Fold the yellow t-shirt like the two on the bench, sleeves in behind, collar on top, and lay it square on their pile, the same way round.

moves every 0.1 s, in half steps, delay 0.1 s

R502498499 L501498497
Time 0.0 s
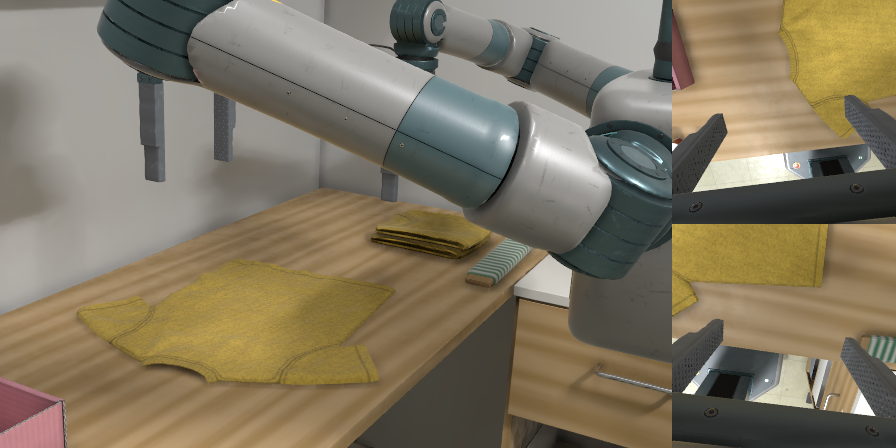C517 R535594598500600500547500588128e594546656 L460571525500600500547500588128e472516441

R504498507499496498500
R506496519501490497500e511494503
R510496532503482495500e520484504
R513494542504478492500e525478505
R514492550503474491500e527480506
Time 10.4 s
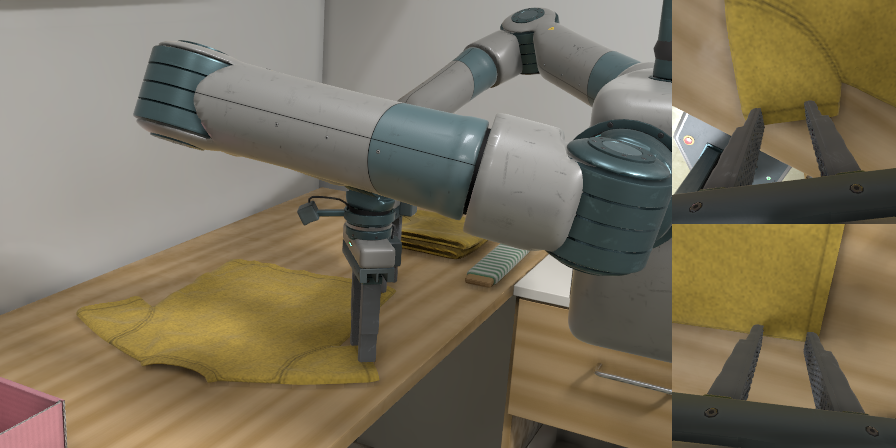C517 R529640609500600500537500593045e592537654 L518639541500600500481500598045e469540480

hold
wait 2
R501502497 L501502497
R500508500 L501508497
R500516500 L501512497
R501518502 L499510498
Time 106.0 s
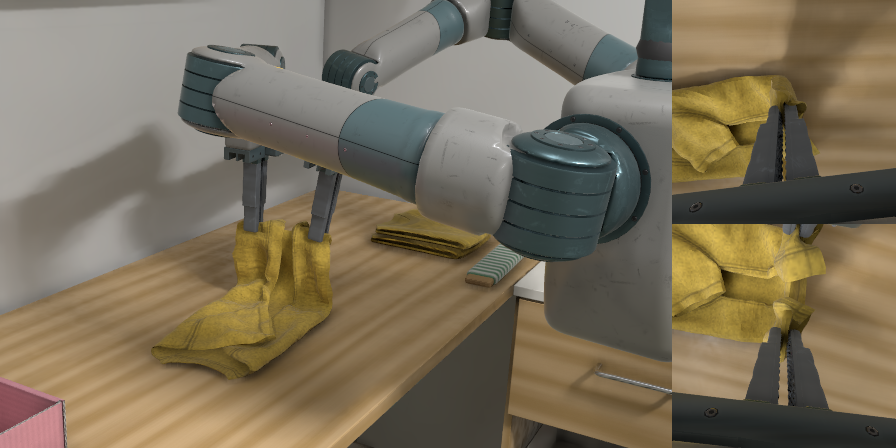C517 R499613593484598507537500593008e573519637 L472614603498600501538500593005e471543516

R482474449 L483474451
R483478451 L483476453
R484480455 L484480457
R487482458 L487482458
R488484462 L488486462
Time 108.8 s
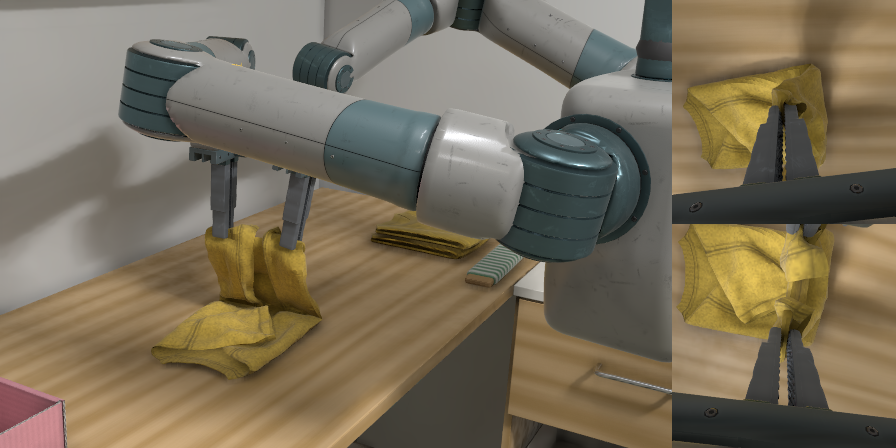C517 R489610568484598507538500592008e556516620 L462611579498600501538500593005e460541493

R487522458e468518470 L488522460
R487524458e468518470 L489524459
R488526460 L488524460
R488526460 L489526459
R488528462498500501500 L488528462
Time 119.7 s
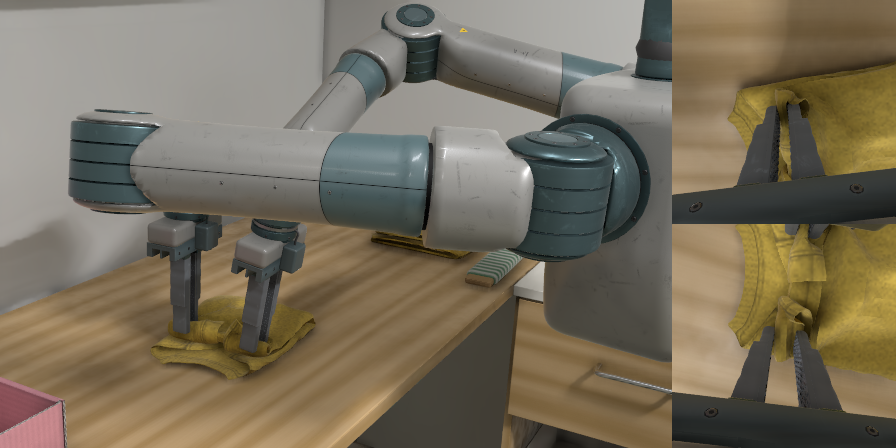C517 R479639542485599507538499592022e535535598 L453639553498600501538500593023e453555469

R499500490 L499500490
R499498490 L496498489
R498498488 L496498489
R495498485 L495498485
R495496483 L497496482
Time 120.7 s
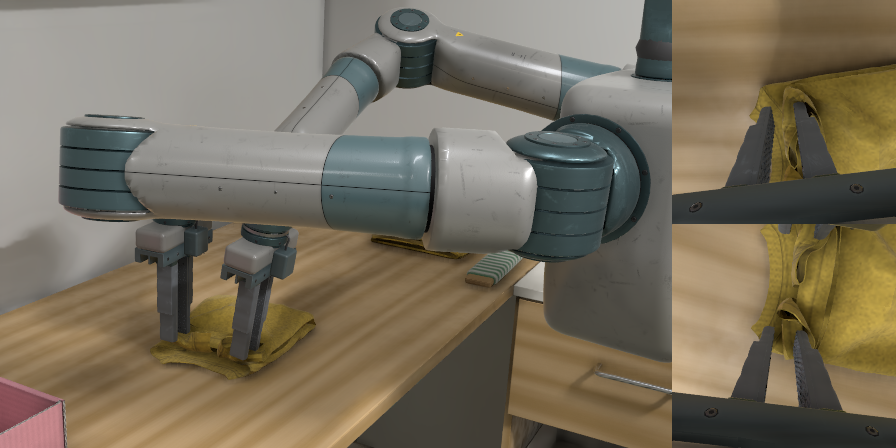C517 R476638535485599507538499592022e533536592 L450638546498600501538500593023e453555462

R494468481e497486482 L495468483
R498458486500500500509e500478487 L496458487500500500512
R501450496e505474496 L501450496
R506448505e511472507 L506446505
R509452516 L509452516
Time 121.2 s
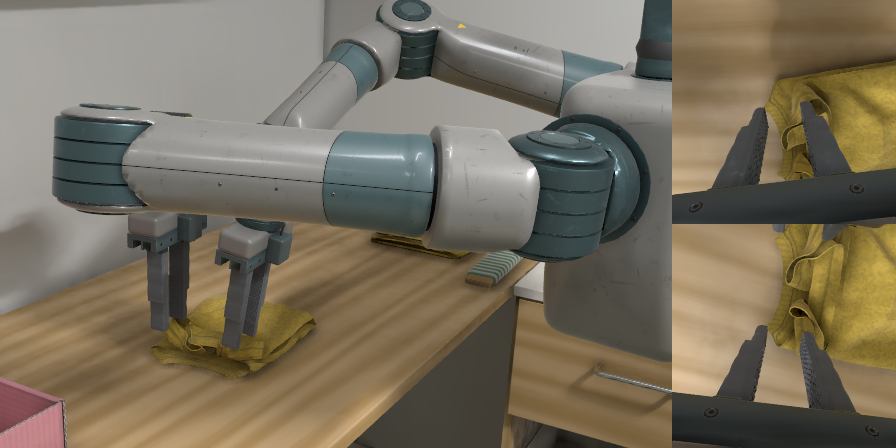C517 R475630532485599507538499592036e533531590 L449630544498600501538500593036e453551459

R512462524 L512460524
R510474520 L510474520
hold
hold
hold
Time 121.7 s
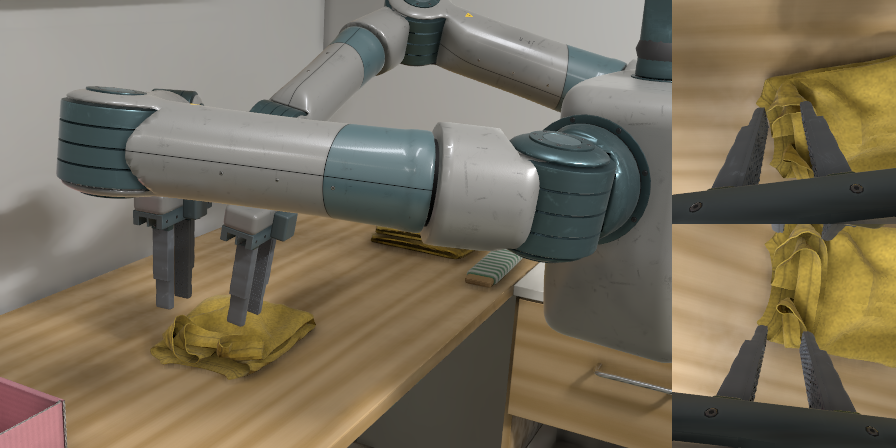C517 R477625536485599507538499592036e535528594 L450625547498600501538500593036e453549462

hold
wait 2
L504498501
R503498503 L505498503
hold
hold
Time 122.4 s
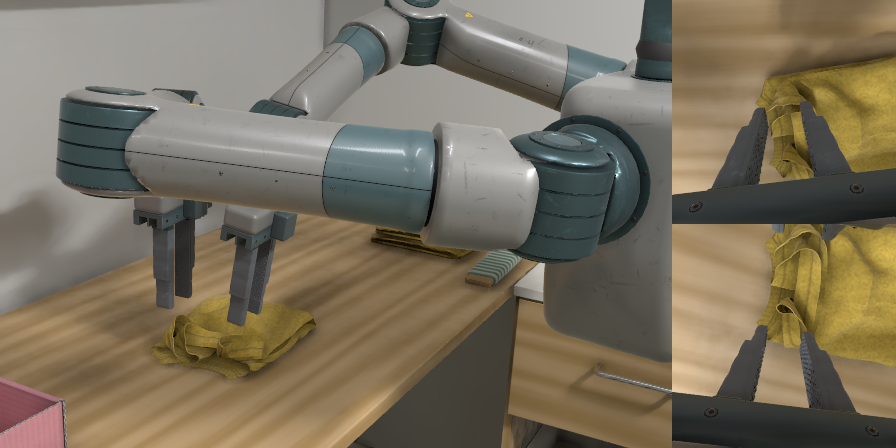C517 R477625536485599507538499592036e535528594 L450625548498600501538500593036e453549462

hold
hold
R509500514498500501500 L507498515498500501500
R515500529496500499500 L511498530496500501500
R522500543494500500500 L516498545e505494563
R525500553491500499500 L519498555494500500500
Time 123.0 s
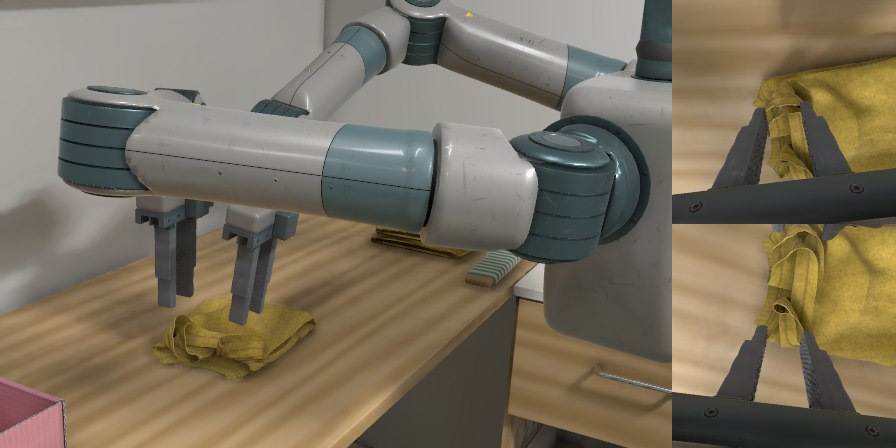C517 R478625538485599506538500592036e537528598 L451625550498600500538501592036e454548467

R529500558491500499500 L521500561494500500500
R529500560491500499497 L522500562492500500497
R530502564491500497500e538508568 L522504564492500500500
R531504566491498497500 L523504566492500500500
R529506566489500497500 L523504568492500500500
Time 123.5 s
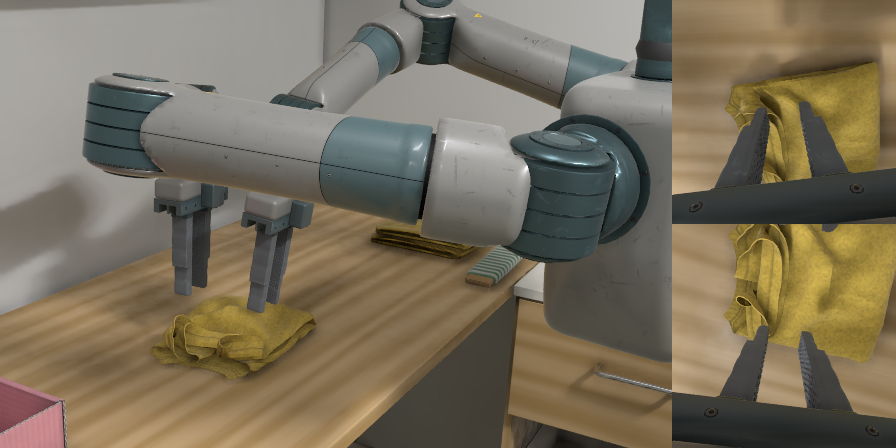C517 R483626551486599500538506592033e545529613 L455626563499600494538506592033e456548484

R530506564489500497500 L523506566490500501500
R530508562489500497500 L524506564490500501500
R529508558491500497500 L523510560492500502500
R525512555491500499500 L521512554494500502500
R524516549494500500500 L519516548495500504500
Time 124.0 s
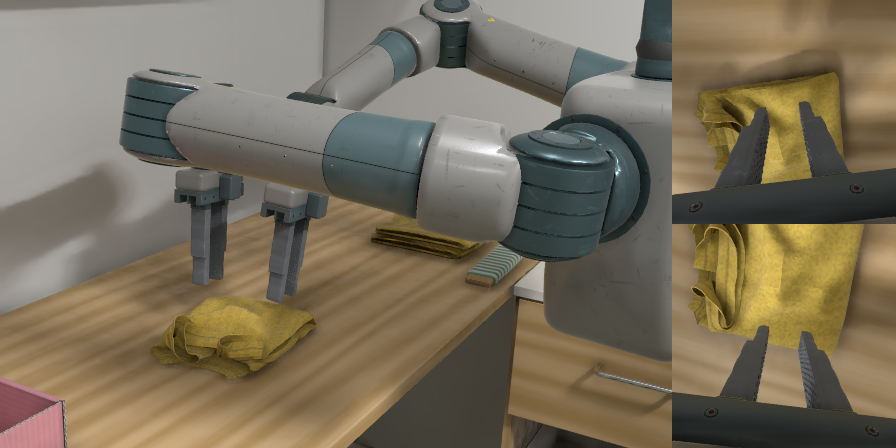C517 R489628564488599492538512592033e555533626 L459628576498599488538512592033e462549501

R522522543494500502500 L518520543
R518524538e527520532 L516524539495500504500
R516526533496500501500 L515526533
R513526527496500501500 L513526527496500501500
R513524523 L509524522
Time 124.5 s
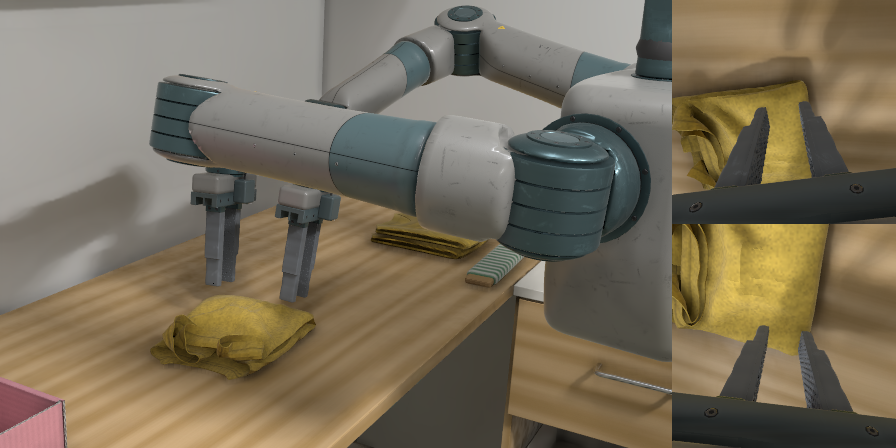C517 R492633572487598488538516591033e561537634 L462633585497599484538516591033e467553512

R510520518498500501500 L508520518498500501500
R507512510 L505512511
R504506505
hold
hold
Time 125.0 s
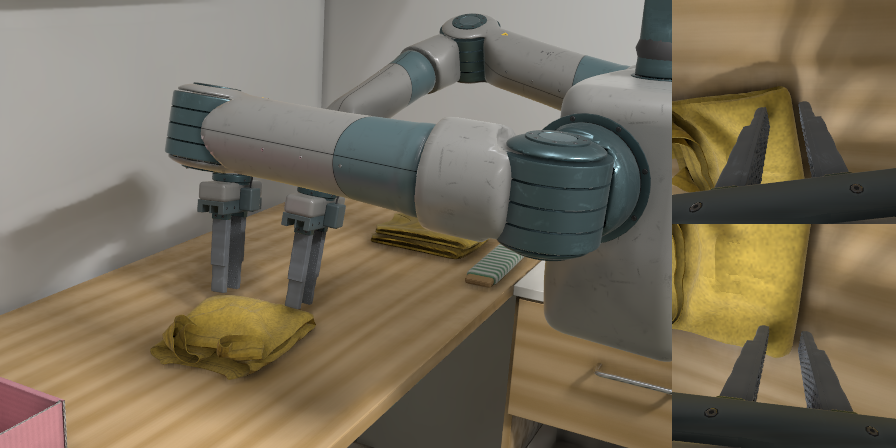C517 R494636575487598486538518591033e563540636 L463636588497598483538517591033e469555516

hold
hold
hold
R501498496 L501498496
hold
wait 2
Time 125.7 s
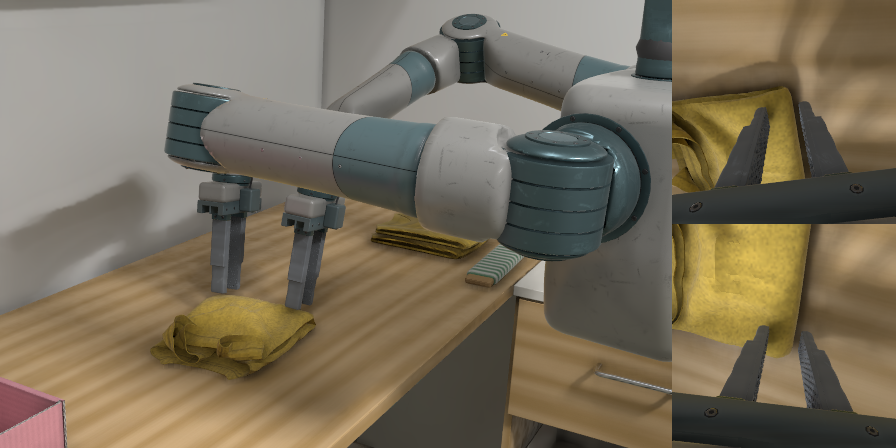C517 R494636575487598487538517591033e563540636 L463636588497598483537517591033e469555515

hold
R501502497 L501502497
R501504497 L501506496
R499508496 L501510496
R499512496 L501512496
R501514496 L501514496
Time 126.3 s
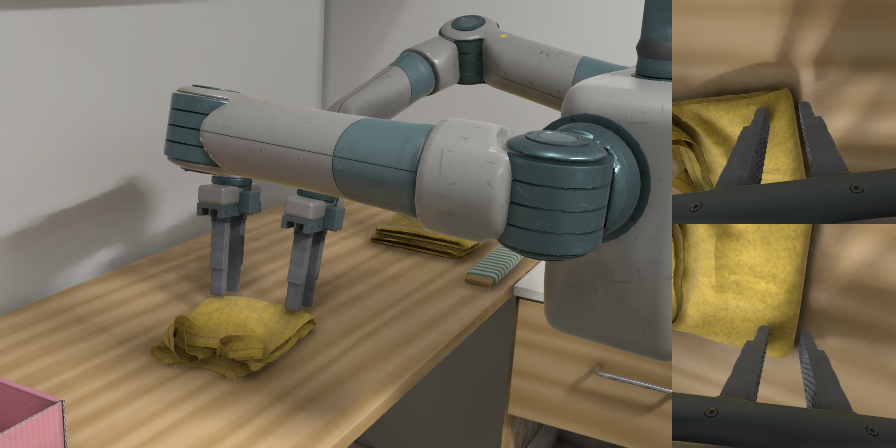C517 R493638575487598487538517591033e562541636 L463638587497598483538517591033e469556515

R501516496 L500516494
R501516497501500502500 L500516494
R501516497 L500516494
R501514497 L500514494
R501514496 L500514494
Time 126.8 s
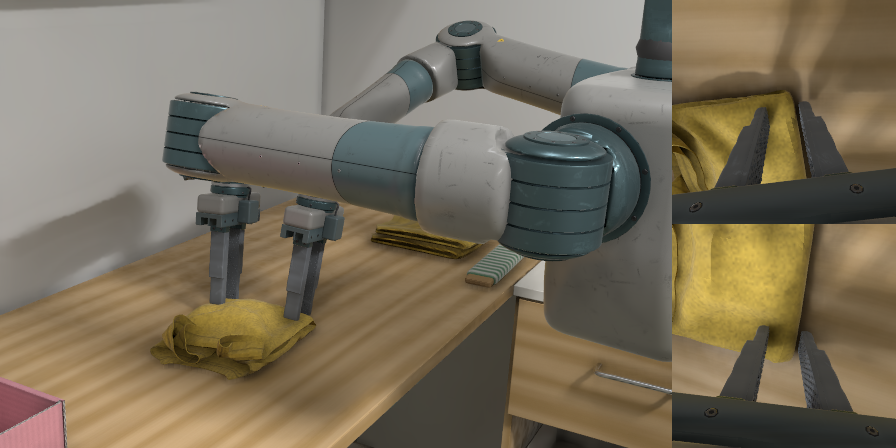C517 R493641574486598487537518591033e561543635 L463641586497598483537517591033e469558514

R501512496 L501512496
R501510496 L501510496
R501506497 L501506497
hold
hold
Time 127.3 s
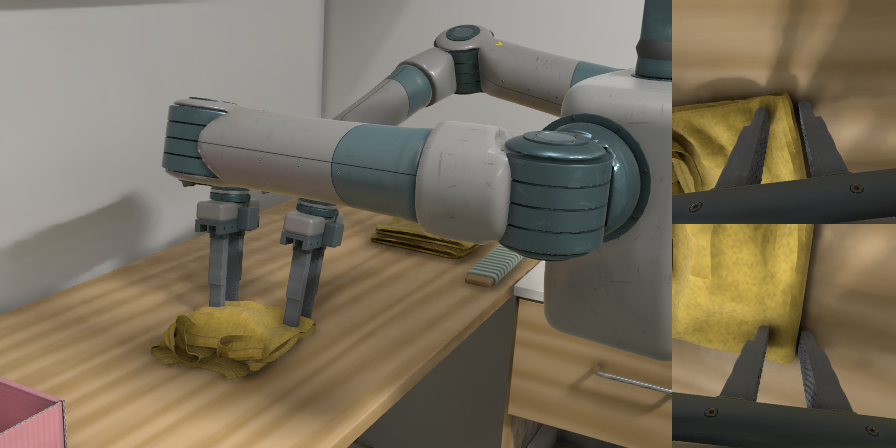C517 R493643574486598487537518591033e561544635 L463644586497598483537517591033e468559514

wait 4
L501500497
R499500498
R499502498 L501502497
L501502497
R501502497 L501502497
R501502497 L501502497
hold
R501502497 L501502497
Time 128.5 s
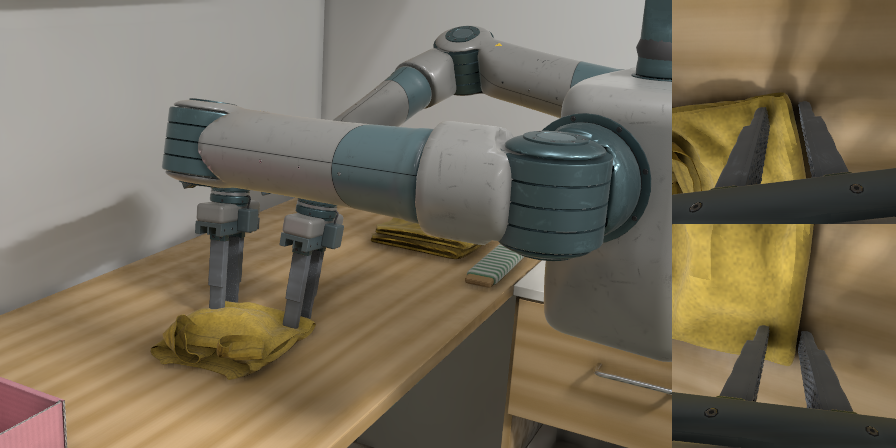C517 R493644574486598487537518591033e561545635 L463644586497598483537517591033e468559514

L501502497
hold
hold
hold
R502502499
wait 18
R499502498 L501502497
hold
hold
R501504497500500500496 L501502497500500500496
R501504496 L501504496
R501504496500500500493 L500504494500500500493
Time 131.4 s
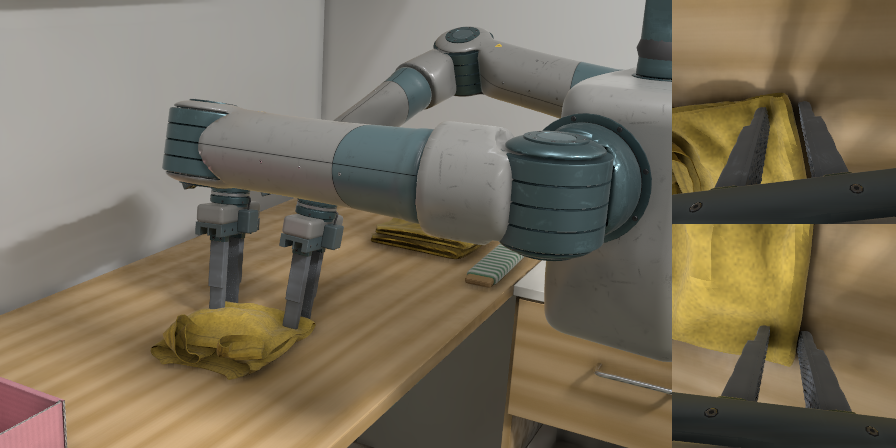C517 R493644574486598486537518591029e561545635 L463644586496598483537518591030e468560514

R500502494 L500502494
R499504496502500499496 L498502494500500500493
R498504494 L498502492
R500504494502500499495 L498504492500500500496
R500504494 L498504492
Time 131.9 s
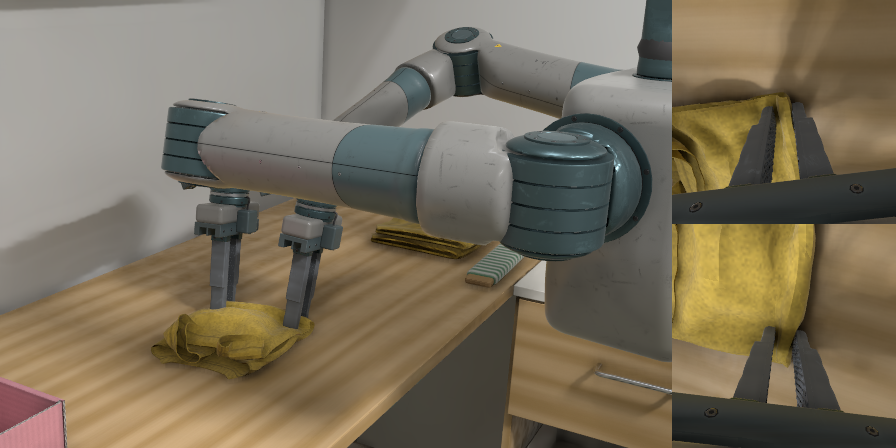C517 R492644573486598486537518591017e560545634 L462644585496598482537518591016e468559513

R500504494500500500493 L498504492500500500495
R500502494 L498502492
R500504492499500498494 L498502492500500500494
R500504494501498497494 L498502492500500500494
hold
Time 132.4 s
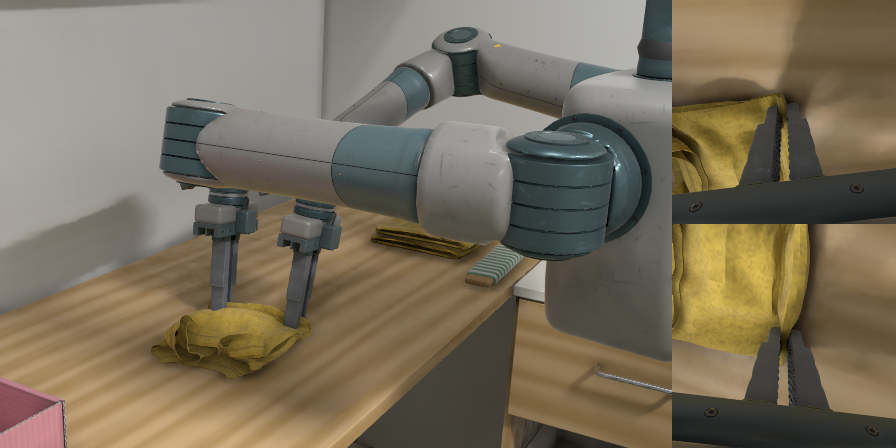C517 R492644572486598486537518591009e559545634 L462644584496598482538518591009e467559513

R503502497
R503504497500500500500 L501504496
hold
hold
hold
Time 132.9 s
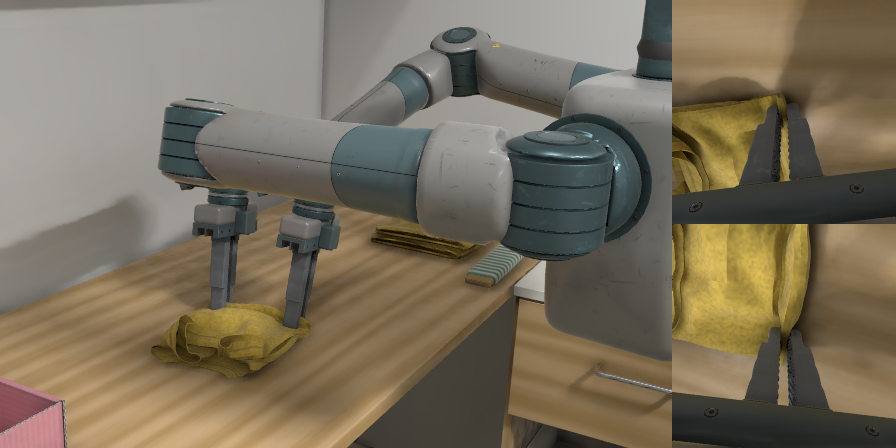C517 R492644571486598486537518591009e559545634 L462644584496598482538518591009e467559512

hold
hold
L499504496
hold
R501502497
hold
R501504497 L501506496
hold
L501504496
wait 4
L499506496
hold
L499504496
hold
hold
hold
L501506496
hold
L501504496
hold
hold
hold
L499506496
hold
L499504496
hold
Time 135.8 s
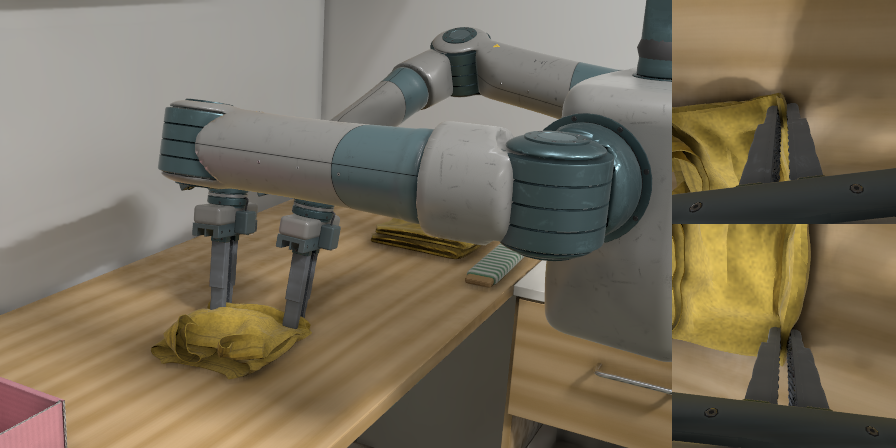C517 R492644571486598486537518591009e559545634 L462644583496598482538518591009e467559512

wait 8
L501506496
hold
L499504496
hold
hold
hold
hold
hold
hold
R503500497 L501502496
R503498497 L499498496502500499500
R503496497502502499500 L499494496
R503494497 L499490496
R503490495 L499486496
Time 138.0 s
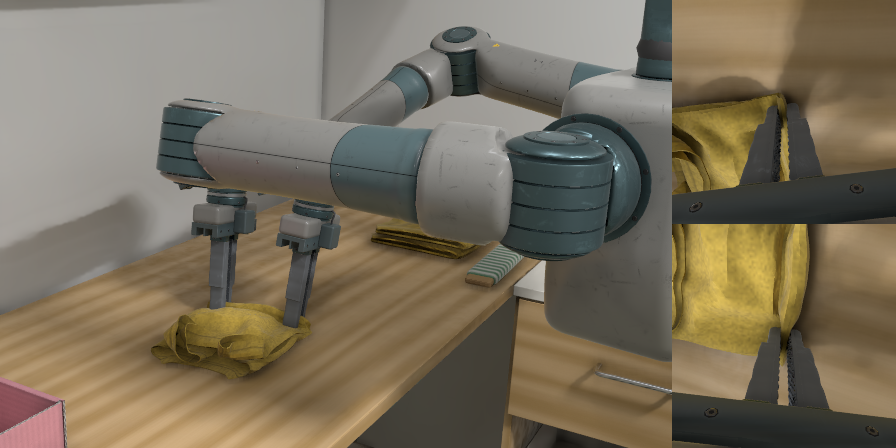C517 R492643571486598487537517591009e559545633 L461644583497598483538517591008e467559512

R503486495502500499500 L501482496502500499500
R503480495 L501478497
R503476497502500499500 L501474497
R501472496504500499500 L499470496503500501500
R501466496 L498466494504500501500
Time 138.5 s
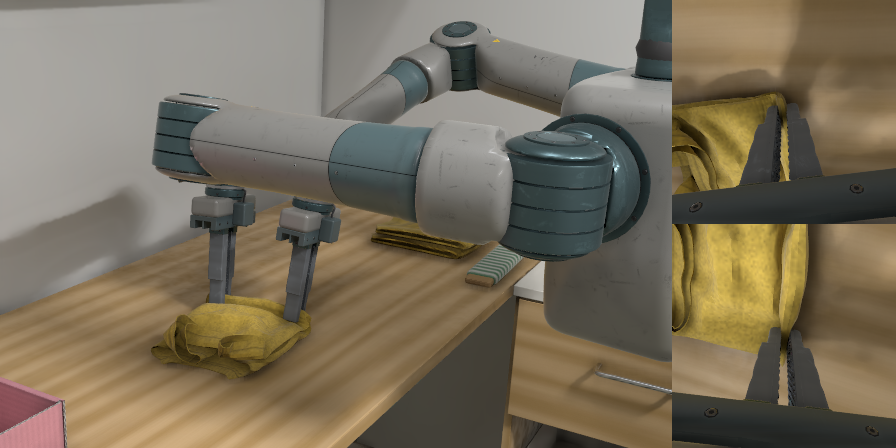C517 R492639571487598488538516591008e559542633 L461640583497599484538516591008e466556510

R500460494 L498460492
R500456492501500497500 L500456492504500499500
R499452490503500497500 L500450492
R497446490e493466483 L500446492504500499500
R499440490504500499500 L497442490
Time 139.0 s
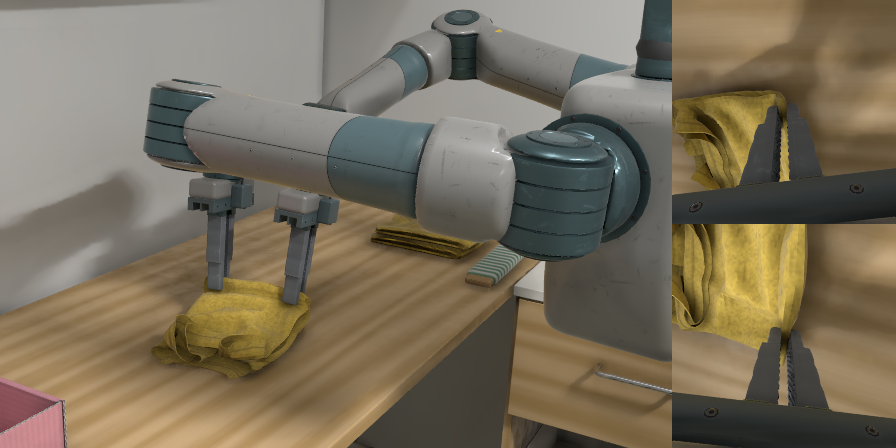C517 R491630569488599490538514592008e558536631 L461631582497599486538514592008e464551506

R499438490 L498438488503500497500
R499434490504500499500 L498434488
R499434490 L497432490504500499500
R497430490504500499500 L498432492504500499500
R500432492503500497500 L498430492504500499500
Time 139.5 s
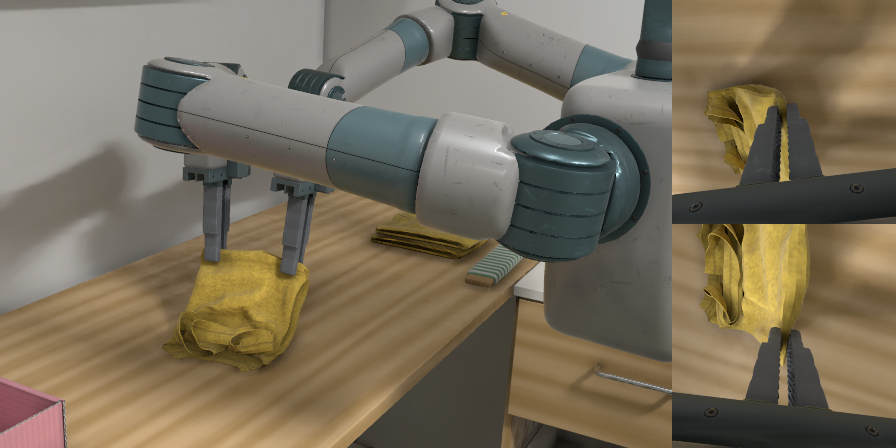C517 R491617568489599492538511592008e558528628 L460618580499599489538511592008e463545502

R500432494504500499500e501460483 L500432494
R503434495503500497500 L501432496504500499500
R501434497504500499500 L503436497504500499500
R502436499504500499500 L501436497504500499500
R502438499504500499500 L502438499504500499500
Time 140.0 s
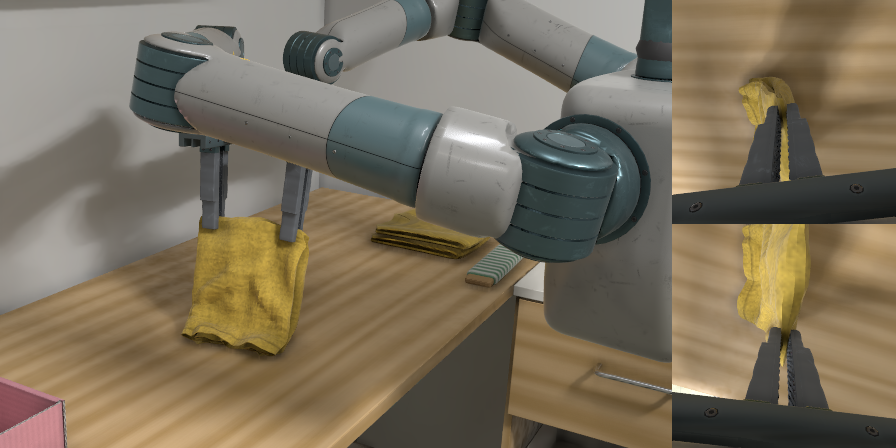C517 R490604567490599495538508592008e559519625 L460604579499600491538508592008e463538500

R502440499504500499500 L502438499504500499500
R502440499504500499500 L502440499504500499500
R502442499504500499500 L503442501504500499500
R504444501506500498500e503470484 L503444501504500499500
R504446501e503470484 L503446501504500499500
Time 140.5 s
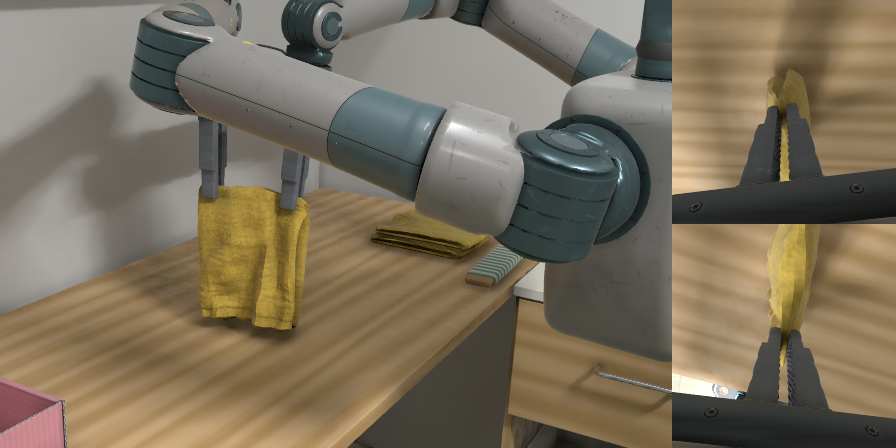C517 R490592567491600498538505592008e561513623 L460592579501600494538505592008e464532498

R503448501504500499500e503472484 L503448501504500499500
R503450501503500497500 L504452501
R504454501 L504454501504500499500
R504456501504500499500 L504456501e508480504
R504460501 L503458501504500499500e508478504
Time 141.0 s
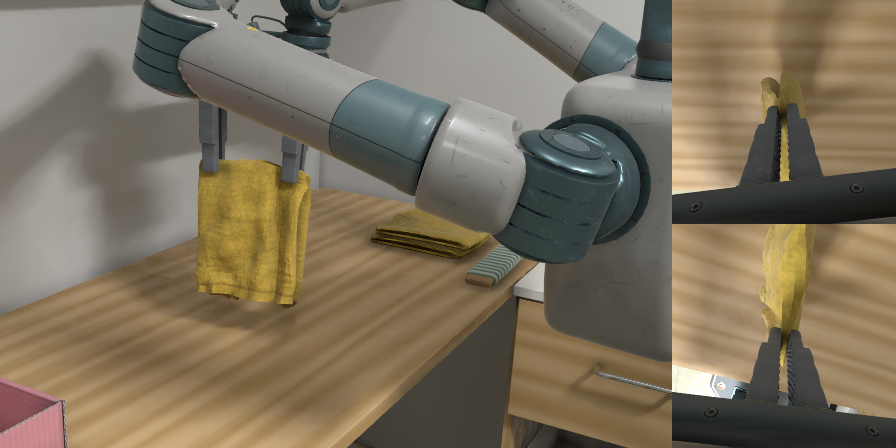C517 R490582567492600500538503592008e562507620 L460583580502600496538503592008e465528498

R503464501 L503462501
R503466501502500499500 L503466501
R503468503 L503470501502500499500
R503472501502500499500 L503474501
R504478501 L503476501502500499500
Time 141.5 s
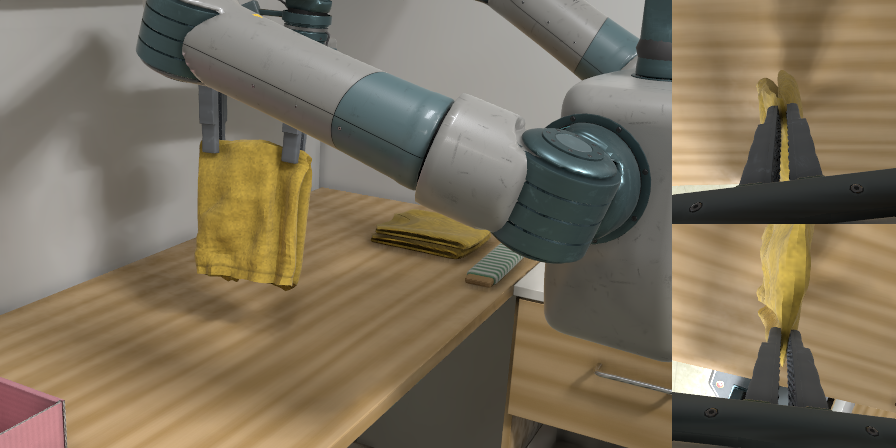C517 R490575568492600502538501592008e563504618 L460576580502600498538501592008e466524498

R504484501502500499500
hold
R502496499
hold
hold
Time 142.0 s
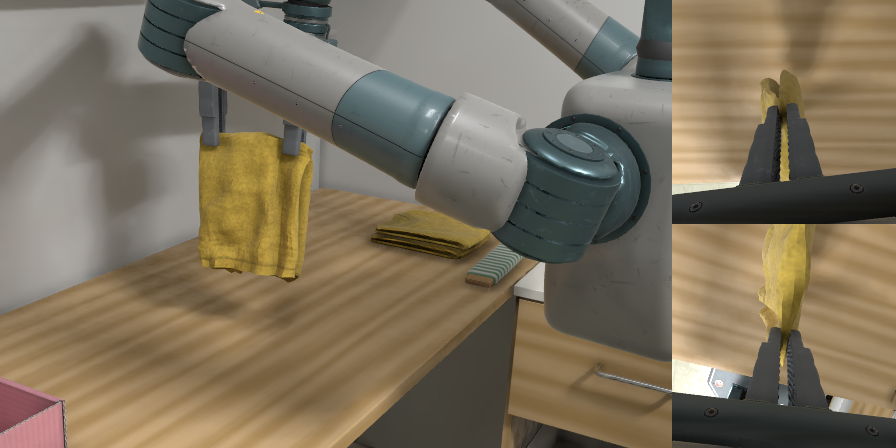C517 R491574568493600502538501593008e563503618 L460574580503600498538501592008e467523498

hold
hold
hold
hold
hold
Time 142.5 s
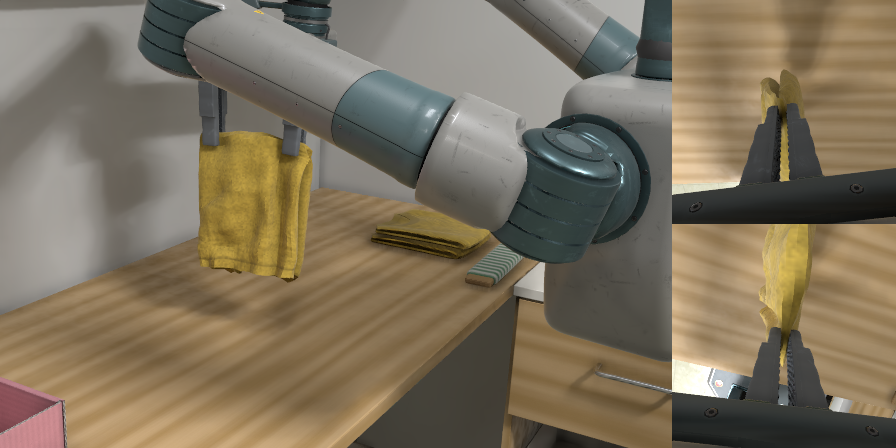C517 R491574568493600502538500593008e563503618 L460574580502600498538501592008e467523498

hold
hold
hold
hold
B500499495
B500498484
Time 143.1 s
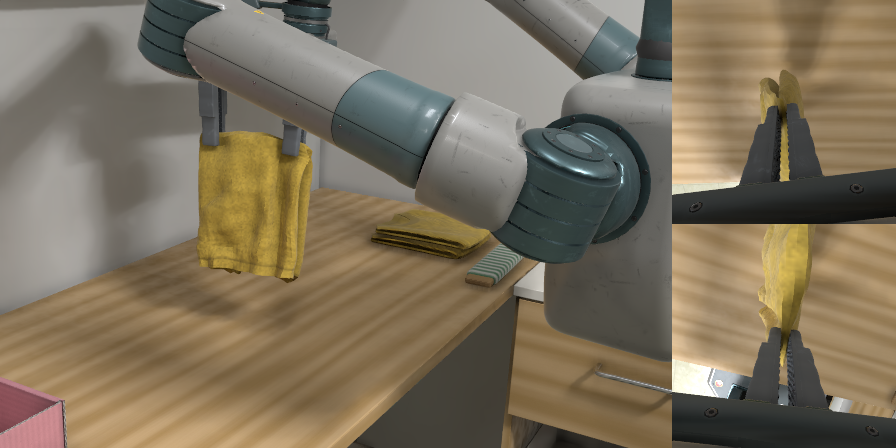C517 R491574568493600502538500592008e564503618 L460574580502600498538501592008e467523499

B501496469
B501494454
B501492442
B500490433
B501490429
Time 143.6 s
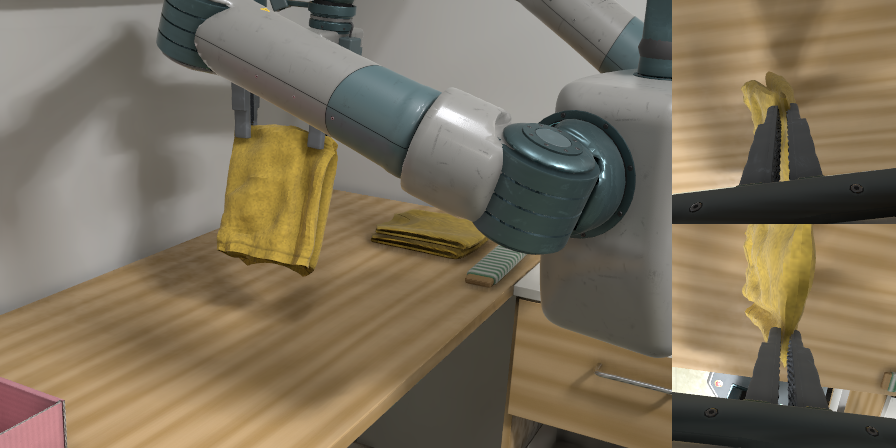C517 R504574588493600504552500585008e588503627 L476574605502600498552500585008e471523527

B501490428
B501491431
B500491438
B500493449
B500495462
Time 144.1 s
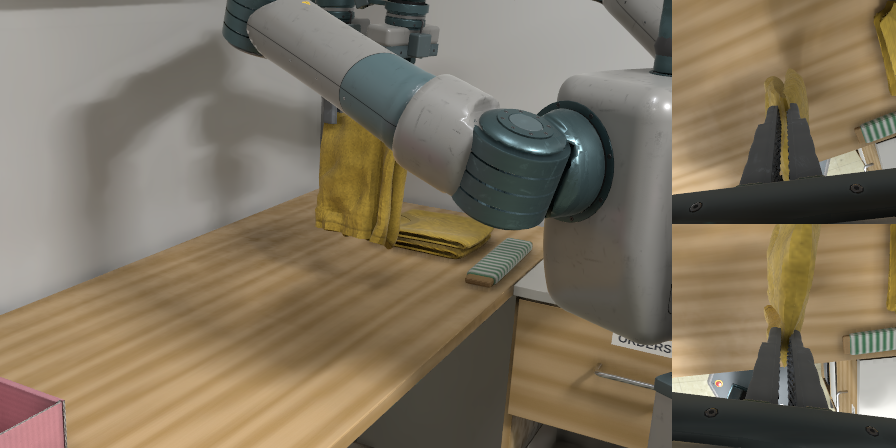C517 R534574615494600505571501570008e622503633 L510574639501600497572501570008e485523563

B500497477
hold
hold
hold
L501498497
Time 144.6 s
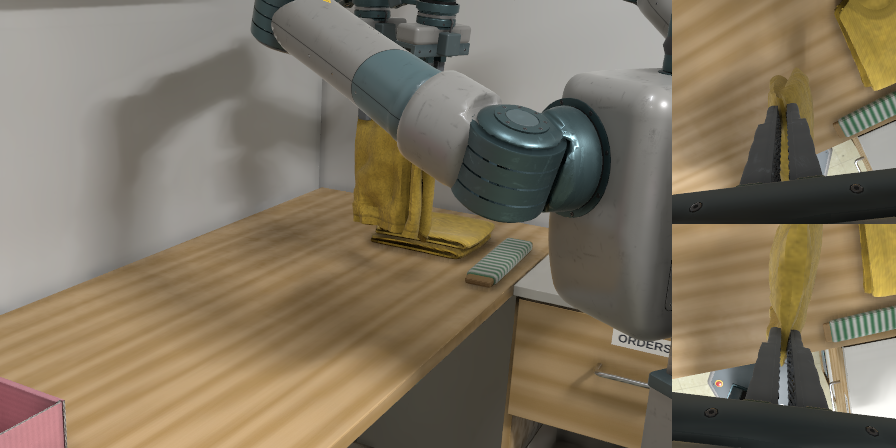C517 R541574620495600505575501566008e628503633 L519574645501600497575501566008e488523568

hold
R504498499500502500500
R504498499
hold
hold
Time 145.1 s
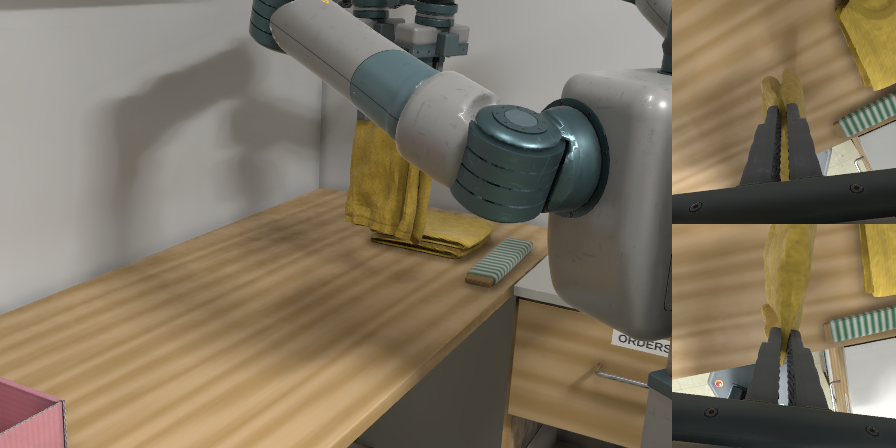C517 R541574620495600505576500566008e628503633 L519574645501600497575501566008e488523568

R501498497
hold
hold
hold
hold
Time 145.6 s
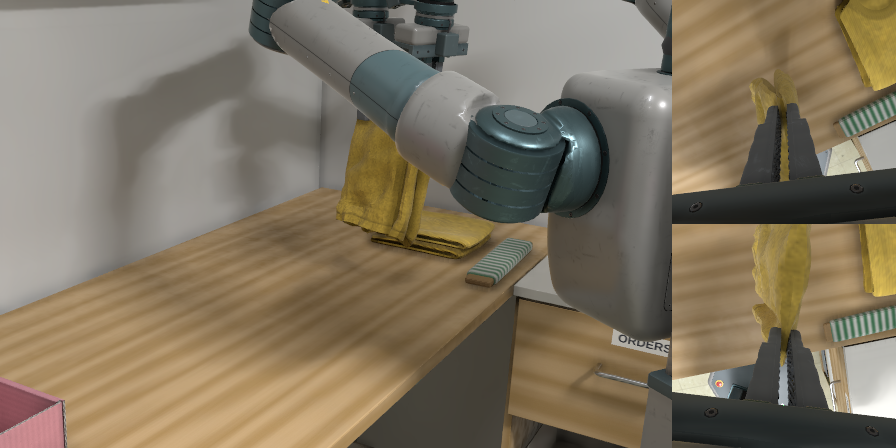C517 R541574620495600505576500565008e628503633 L519574645501600497575501566008e488523568

hold
hold
hold
hold
hold
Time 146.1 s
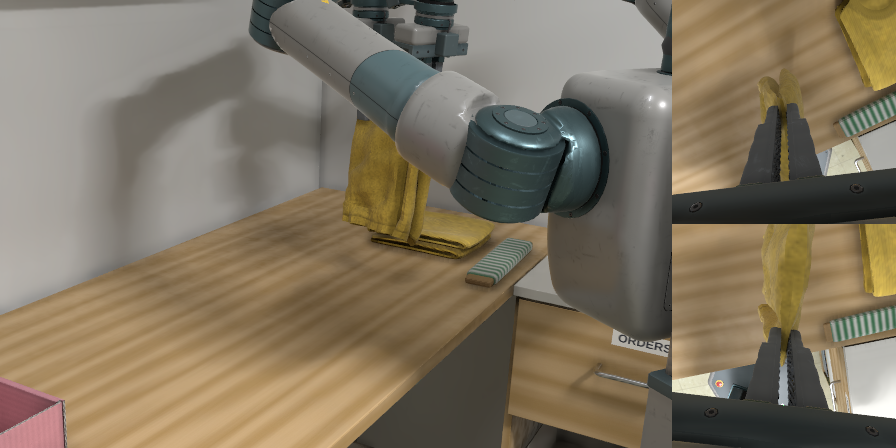C517 R541574620495600505576500565008e628503633 L519574645501600497575501566008e488523568

hold
hold
hold
hold
hold
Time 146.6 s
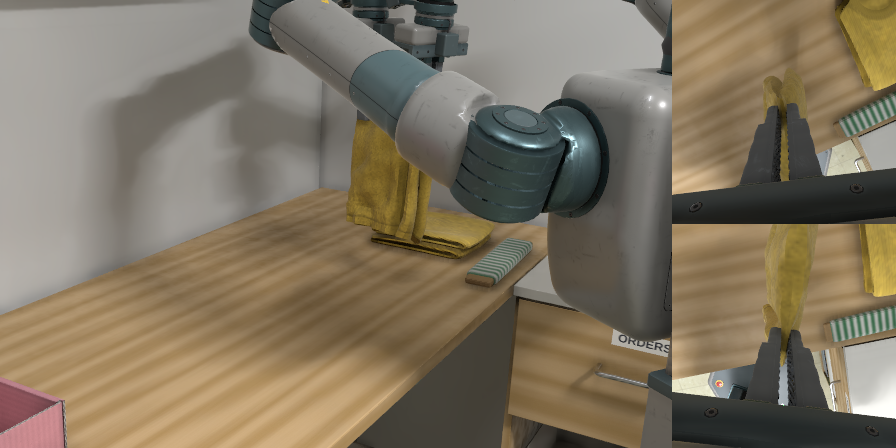C517 R541574620495600505576500565008e628503633 L519574645501600497575501566008e488523568

hold
hold
hold
hold
hold
